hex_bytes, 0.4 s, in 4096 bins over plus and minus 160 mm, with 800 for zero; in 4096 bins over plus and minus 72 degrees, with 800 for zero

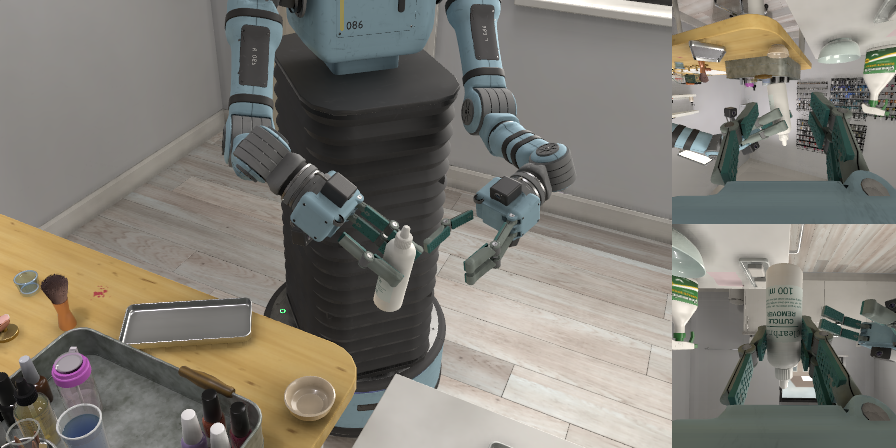R 79 533 660, 77 47 -42, 47 1 88, 37. L 168 569 725, -74 26 -62, 65 0 -76, 66. Camera 721, 0 58 81, 100 0 0

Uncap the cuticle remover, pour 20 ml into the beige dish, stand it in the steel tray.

7639C18E671D7417AAC91800800800800800800743
